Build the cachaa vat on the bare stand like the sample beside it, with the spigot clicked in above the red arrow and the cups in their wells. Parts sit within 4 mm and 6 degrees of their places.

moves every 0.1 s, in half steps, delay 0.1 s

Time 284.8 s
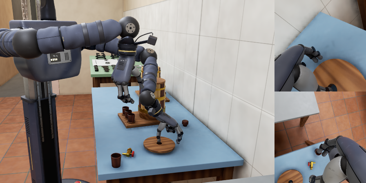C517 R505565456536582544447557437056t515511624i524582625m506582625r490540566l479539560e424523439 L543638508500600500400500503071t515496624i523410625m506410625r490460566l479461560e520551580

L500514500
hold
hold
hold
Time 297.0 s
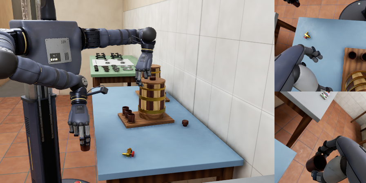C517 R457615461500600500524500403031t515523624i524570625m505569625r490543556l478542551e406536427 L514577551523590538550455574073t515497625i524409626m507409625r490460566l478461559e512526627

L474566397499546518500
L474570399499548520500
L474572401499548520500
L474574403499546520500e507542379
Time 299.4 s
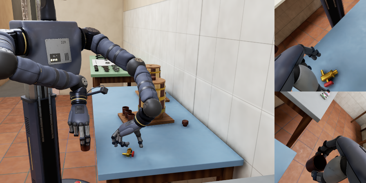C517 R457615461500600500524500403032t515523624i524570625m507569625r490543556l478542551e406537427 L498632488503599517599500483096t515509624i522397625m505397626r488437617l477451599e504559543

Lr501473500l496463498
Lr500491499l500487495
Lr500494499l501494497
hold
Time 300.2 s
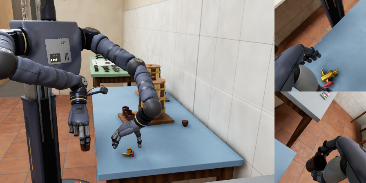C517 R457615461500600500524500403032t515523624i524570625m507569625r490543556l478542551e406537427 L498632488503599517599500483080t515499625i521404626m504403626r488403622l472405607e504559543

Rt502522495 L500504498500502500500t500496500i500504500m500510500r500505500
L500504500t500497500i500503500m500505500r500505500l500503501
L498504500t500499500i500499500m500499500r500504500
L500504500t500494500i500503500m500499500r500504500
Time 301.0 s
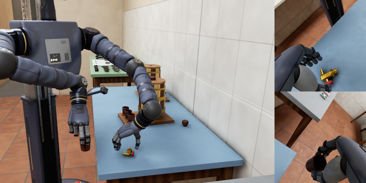C517 R457615461500600500524500403032t515523625i524570625m507569625r490543556l478542551e406537427 L498634487503599516598500482060t515489625i521413626m504414626r488414622l472412609e503560542

Rt503522494 L498506500
L498510500m500499500
L500516500
L500522500e487504489
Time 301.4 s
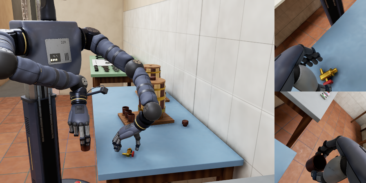C517 R457615461500600500524500403032t516523625i524570625m507569625r490543556l478542551e406537427 L498636487503599516598500482061t515491625i521415626m504415625r488414622l472412609e502561541

L500524500
L500520500
L498514500
hold
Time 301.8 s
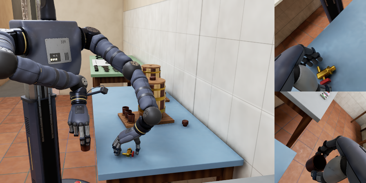C517 R457615461500600500524500403032t516523625i524570625m507569625r490543556l478542551e406536427 L497641487502599516598501482061t515491625i521415626m504415625r488414622l472412609e499562539

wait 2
Lt500496500i500504500m500505500r500505500l500505500
hold
Lt500496500i500504500m500505500r500505500l500504500
Lt500496500i500505500m500505500r500505500l500504500
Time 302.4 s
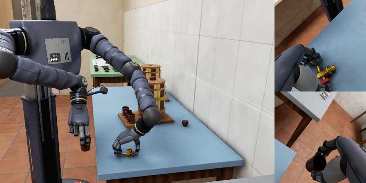C517 R457615461500600500524500403032t516523625i524570625m507569625r490543556l478542551e406536427 L497641487503599516598500482055t515489625i521418626m504418625r488418622l472416609e499563539

Li500505500m500505500r500505500l500505500
Lt500496500i500505500m500505500r500505500
Lt500496500i500506500m500505500r500505500l500504500
Lt500501500i500506500m500499500r500505500l500505500
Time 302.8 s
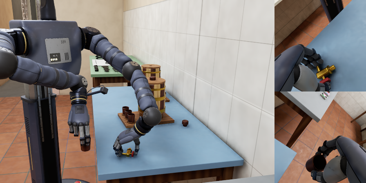C517 R457615461500600500524500403032t516523625i524570625m507569625r490543556l478542551e406536427 L497641487503599516598500482047t515486625i521423626m504423625r488424622l472421609e499563539

Li500506500m500499500r500505500
Li500506500r500505500l500505500
Li500506500r500505500l500505500
Li500506500r500505500l500505500
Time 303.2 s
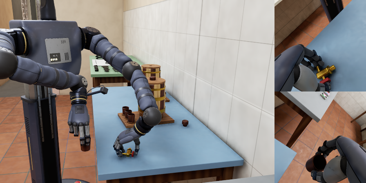C517 R457615461500600500524500403032t516523625i524570625m507569625r490543556l478542551e406536427 L497641487503599516598500482044t515486625i521431626m504423625r488430622l472427609e499563539

Li500506500r500505500l501505500
Li500506500r500505500l501505500
Li500507500r500505500l500505500
Li500507500r500505500l500505500
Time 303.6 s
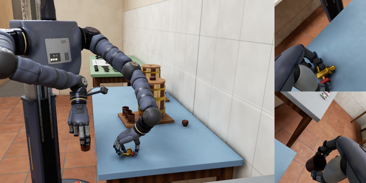C517 R457615461500600500524500403032t516523625i524570625m507569625r490543556l478542551e406536427 L497641487503599516598500482041t515487625i521439626m504423625r488436622l473433609e499563539

Li500507500r500505500l500505500
Lt500489499i499504498m500502499r500499500l500500499
Lt501479497i499507496m500505499l500498500
Lt502472495i499510495m500506499
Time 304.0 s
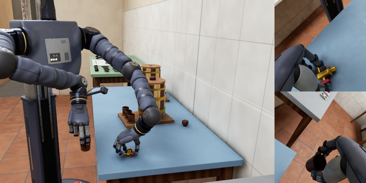C517 R457615461500600500524500403032t516523625i524570625m507569625r490543556l478542551e406536427 L497641487503599516598500482039t515487625i521444627m504423625r488441622l472439609e499563539

Lt502476495i499513495m500506499
Lt502477495i499516494m500509498r500502500l500502500
hold
hold
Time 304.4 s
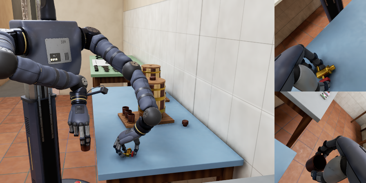C517 R457615461500600500524500403032t516523625i524570625m507569625r490543556l478542551e406536427 L497641487503599516598500482035t515482624i521441626m504424625r488440622l472437609e499563539

Li499513496r500507498
hold
hold
hold
Li500513495r500501500
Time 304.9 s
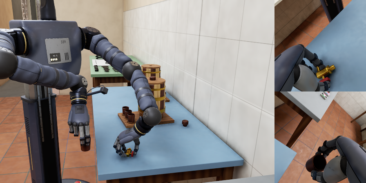C517 R457615461500600500524500403032t516523625i524570625m507569625r490543556l478542551e406536427 L497641487503599516598500482035t515482625i520441627m503424625r488447620l472438609e499563539

hold
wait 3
R496496506 L500494500
R491492515 L500486500
R483484525 L498474502
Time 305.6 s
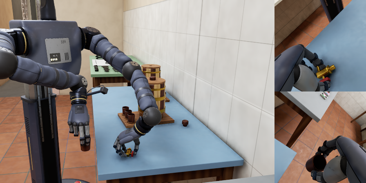C517 R457614461500600500524500403032t516523625i524570625m507569625r490543556l478542551e406536427 L497641487503599516598500482035t515482625i521441626m504424625r488448620l472438609e499562539

R476478534 L494464506
R471474544e516492507 L481458513
R467472548 L463458524
R469472546 L442468538e539484554
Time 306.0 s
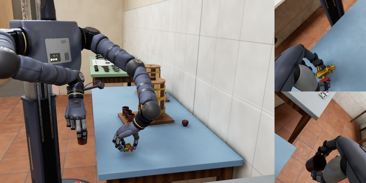C517 R452610468500600500524500403032t516523625i524570625m507569625r490543556l478542551e408536428 L496634488503599516598500482035t515482625i521441626m504424625r488448620l472438609e504560544

R472476540 L425480547
R480484527e517494509 L411494556
R487490517e514488507 L407504558
Re508490504 L417506553
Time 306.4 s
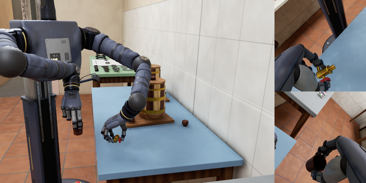C517 R447605476500600500524500403032t516523625i524570625m507569625r490543556l478542551e412536430 L481629498503599516598500482035t515482625i521441626m504424625r488448620l472438609e511558556

R498498502 L431506544
R500500500 L450506531
L469504518
L485502509
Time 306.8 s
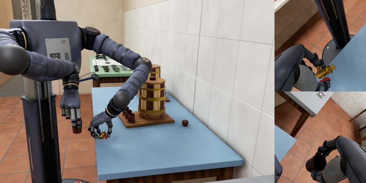C517 R446604477500600500524500403032t516523625i524570625m507569625r490543556l478542551e413534431 L466631507503599516598500482035t515482625i521441626m504424625r488448620l472438609e512561562

hold
hold
hold
B497500500
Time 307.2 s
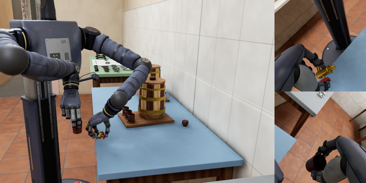C517 R446605477500600500524500403032t516523625i524570625m507569625r490543556l478542551e413534431 L464631509502599516598500482035t515482625i521441626m504424625r488448620l472438609e512561563

B486500500
B472500500
B458500500
L492494506 B448500500
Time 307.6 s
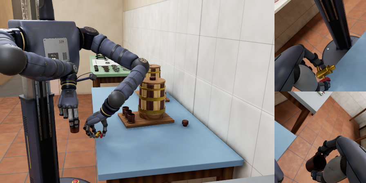C517 R441605481500600500524500403032t516523625i524570625m507569625r490543556l478542551e408534434 L458632513502599516598501482035t515482625i521441626m504424625r488448620l472438609e508561566

B442500500
B440500500
B442500500
B447500500
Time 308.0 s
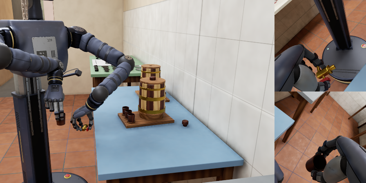C517 R421605498500600500524500403032t516523625i524570625m507569625r490543556l478542551e390534449 L438631530502599516598500482035t515482625i521441626m504424625r488448620l472438609e490561582

B457500500
B469500500
B484500500
B496500503
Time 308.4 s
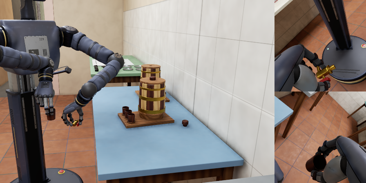C517 R407604509501600499524499403032t516523625i524570625m507569625r490543556l478542551e376534462 L425631541503599515598500482035t515482625i521441626m504424625r488448620l472438609e475561594

B501500512
B501500526
B500500539
L498498506 B500500550
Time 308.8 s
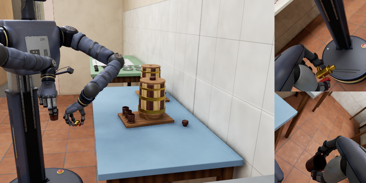C517 R412605511500600500529500404032t516523625i524570625m507569625r490543556l478542551e379534463 L428631543502599516599501487035t515482625i521441626m504424625r488448620l472438609e474561599

R500498504 B500500559
B500500566
L502500500 B500500572
R500500502 B500500576
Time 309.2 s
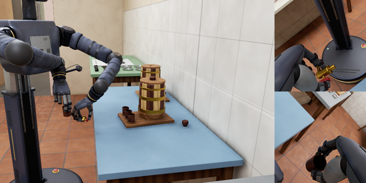C517 R424605523500600500545500411032t516523625i524570625m507569625r490543556l478542551e400534469 L434631558499599516600501505035t515482625i521441626m504424625r488448620l472438609e470561619

R500498504500498500500 B500500578
B500500577
B500500574
R498500498 B500500569
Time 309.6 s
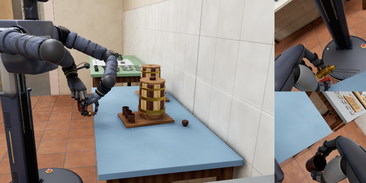C517 R437604542500600500565500424032t516523625i524570625m507569625r490543556l478542551e425534483 L439631578495599515596501528035t515482625i521441626m504424625r488448620l472438609e460561645

R498500498 B500500563
B500500554
B500500544
R500500498 B500500532
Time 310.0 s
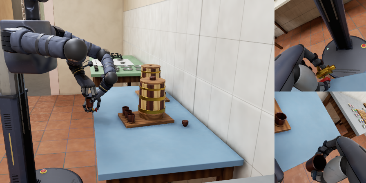C517 R443604558500600500578500437032t516523625i524570625m507569625r490543556l478542551e443534499 L439631593492599514590501544035t515482625i521441626m504424625r488448620l472438609e446561664

R500500496 B500500520
B501500508
L500500496 B505500508
R500500498500502500500 B512500517
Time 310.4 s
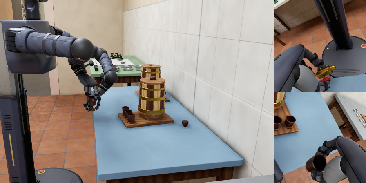C517 R445604562500600500581500441032t516523625i524570625m507569625r490543556l478542551e449534505 L438631598492599514587500549035t515482625i521441626m504424625r488448620l472438609e441561670

L502500500 B520501531
B528501543
R504502506 L504502506 B535502553
B541502561
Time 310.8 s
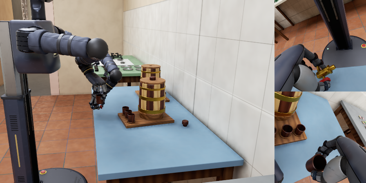C517 R456604571500600500586500449032t516523625i524570625m507569625r490543556l478542551e463534513 L446631606491599513582500558035t515482625i521441626m504424625r488448620l472438609e442561677

L500500502 B546503568
R500500502 B549503573
R500500504500498500500 B551504577
Rt501522494i498490498m499490497 B552504578
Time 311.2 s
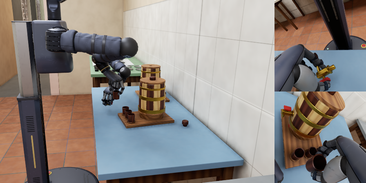C517 R477605595500600500595500468032t516523625i524570625m507569625r490543556l478542551e494535539 L460631627488599511568500573035t515482625i521441626m504424625r488448620l472438609e440561695

B551504576
B549503572
B545503567
B541503561
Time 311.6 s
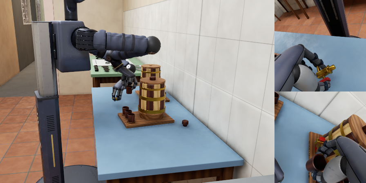C517 R493605626500600500600500491032t515523624i524570625m506569625r490543556l478542551e523534575 L469631653486599507550501587035t515482625i521441626m504424625r488448620l472438609e435561715

R498498498 B535502553
B528502542
B521501531
R498498494 L498498496502500500500 B513501518
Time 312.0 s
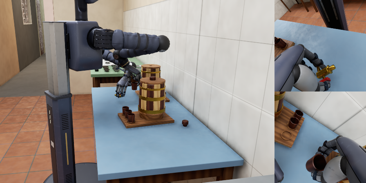C517 R500605648500600500600500506032t515523624i524570625m506569625r490543556l478542551e538534604 L472631671485599505536501593035t515482625i521441626m504424625r488448620l472438609e428561727

B505501507
R500498494 L500498494
hold
R500500500500502500500
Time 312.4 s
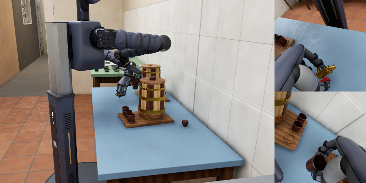C517 R501604650500600500600500508032t515523624i524570625m506569625r490543556l478542551e541534609 L473631672485599505534500594035t515482625i521441626m504424625r488448620l472438609e427561730

hold
hold
hold
hold
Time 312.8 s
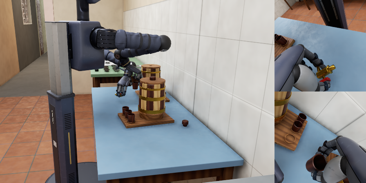C517 R501605650500600500600500507032t515523624i524570625m506569625r490543556l478542551e541535610 L472631673485599505534500594035t515482625i521441626m504424625r488448620l472438609e427561730

R500486502500494500500 L492496498 B500500500
R502470506500486500500e506456496 L484492497
R507448512500476500500e505424490 L472486494
R515432517500466500500e508414469 L459482490
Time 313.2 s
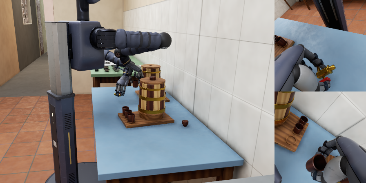C517 R501600651500600500599500514032t515523624i524570625m506569625r490543556l478542551e541531609 L470630672485599505534500594035t515482625i521441626m504424625r488448620l472438609e426561730

R530424528500456500500e512420441 L447476487
R546430537502448500500e517440415 L441472486
R561460546502444500500e518476409 L445474487
R567496552502444500500 L455480491
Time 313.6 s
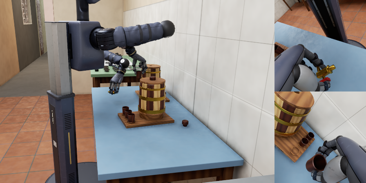C517 R509586658500600500589500546032t515523624i524570625m506569625r490543556l478542551e544514598 L459625670485599506534500594035t515482625i521441626m504424625r488448620l472438609e419559735

R563538552500444500500 L468486494
R555572553502444500500 L480490497
R539596548502444500500t500521494m500489496 L490494499
R523608541502446500500e502554506
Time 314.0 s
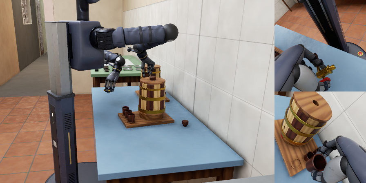C517 R521595669500600501562500578032t515523624i524570625m506569625r490543556l478542551e547518585 L453622668485599505534500594035t515482625i521441626m504424625r488448620l472438609e414557737

R510608533502454500500e501548518
R502600526502462502500
R497582516500474500500
R496566508500484500500
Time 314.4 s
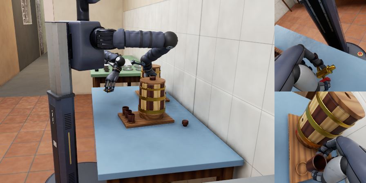C517 R523616676499600501534500594032t514523624i524570625m506569625r490543556l478542551e547529588 L453622668485599505534500594035t515482625i521441626m504424625r488448620l472438609e414557737

R496544502
R498526500
R498510500
hold
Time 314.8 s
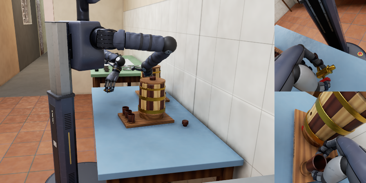C517 R523624677499600501530500595032t514523624i524570625m506569625r490543556l478542551e547535590 L452622668485599505534500594035t515482625i521441626m504424625r488448620l472438609e414557737

hold
R500504500
R502508498
R502514498502500502500t502521494
R502518498
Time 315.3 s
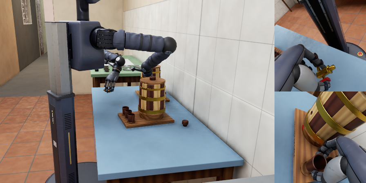C517 R523625677499600501530499595032t514523624i524570625m506569625r490543556l478542551e546536590 L452622668485599505534500594035t515482625i521441626m504424625r488448620l472438609e414557737

R500518498500500502500
R500516500
R500516500e498506506
R500514500
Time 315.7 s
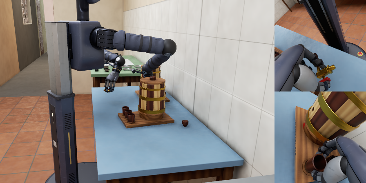C517 R523629677498600501530499595032t514523624i524570625m506569625r490543556l478542551e546539590 L452622668485599505534500594035t515482625i521441626m504424625r488448620l472438609e414557737

R500510500
R500508500
hold
hold
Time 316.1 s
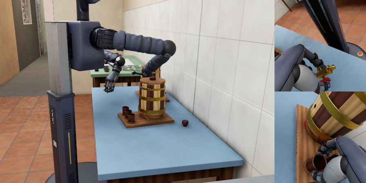C517 R523631677498600502530499595032t514523624i524570625m506569625r490543556l478542551e546540590 L452622668485599505534500594035t515482625i521441626m504424625r488448620l472438609e414557737

Rt502516496i499492498m500492497
Rt501506499i500497499m500497499
Rt500499500i500501500m500501500
Rt500498500i500502500m500502500
Rt500497500i500503500m500503500
Rt500496500i500504500m500504500
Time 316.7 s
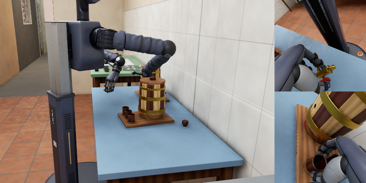C517 R523631677498600501530499595036t515520624i524572625m506571625r490543556l478542551e546540590 L452622668485599505534500594035t515482625i521441626m504424625r488448620l472438609e414557737

Rt500491500i500510500m500511500r500500503l501498502
Rr500499504l501497503
Rr500498507l501498506
Rr500499504l500499505
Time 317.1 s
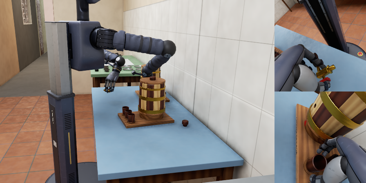C517 R523632677498600501530499595054t515512624i524581625m506581625r490542559l479539553e546540590 L452622668485599505534500594035t515482625i521441626m504424625r488448620l472438609e414557737

Rr500500503
Rr500500502l500500502
Rr500500502
Rr500500502l501500502
R500498500
R500494500r500499501l500500501
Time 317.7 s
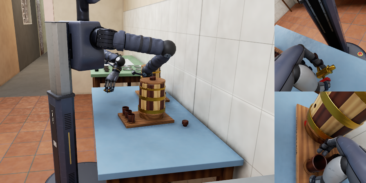C517 R523631677498600502530499595056t515511624i524582625m506582625r490541565l479539559e546540590 L452622668485599505534500594035t515482625i521441626m504424625r488448620l472438609e414557737

R500486500r500499501
R500474498
R502462496496498498500
R507452492488498493500
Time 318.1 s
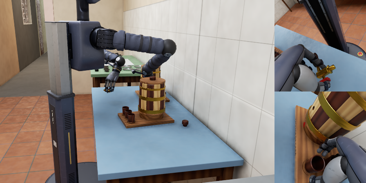C517 R523628677498600502530499595056t515511624i524582625m506582625r490540566l478539560e546538590 L452622668485599505534500594035t515482625i521441626m504424625r488448620l472438609e414557737

R515446485479498489500
R528448472467496488500e497424518
R537454458457492489500e496438508
R546460441451488493500e498452494
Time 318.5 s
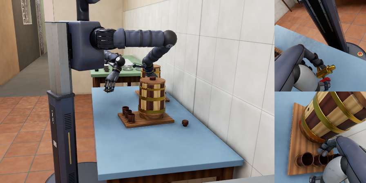C517 R527618673505599487529511595056t515511624i524582625m506582625r490540566l478539560e546525592 L452622668485599505534500594035t515482625i521441626m504424625r488448620l472438609e414557737

R552468427450484501500
R557478414455480511500e502476468
R558488404461478518500e508508439
R558498394471476524500
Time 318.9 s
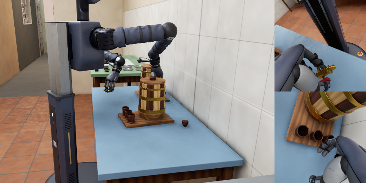C517 R540610654508587452515546587056t515511624i524582625m506582625r490540566l478539560e547518585 L452622668485599505534500594035t515482625i521441626m504424625r488448620l472438609e414557737

R557506386482474529500
R555512384494476530500
R551518385506476530500
R549522385514476527500e482524395
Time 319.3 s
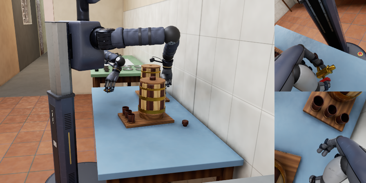C517 R550611633501583444493556582056t515511624i524582625m506582625r490540566l478539560e547522569 L453622668485599505534500594035t515482625i521441626m504424625r488448620l472438609e414557737

R547524383521478523500
R545526383527480516500
R543528379533480512500
R541528379536482506500
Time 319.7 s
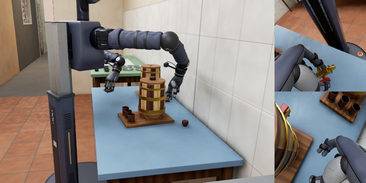C517 R560616608494590456471540587056t515511624i524582625m506582625r490540566l478539560e542528546 L453622668485599505534500594035t515482625i521441626m504424625r488448620l472438609e414557737

R539528379538484502500
R535530384538486496500
R531532392538488494500
R525530414530490492500
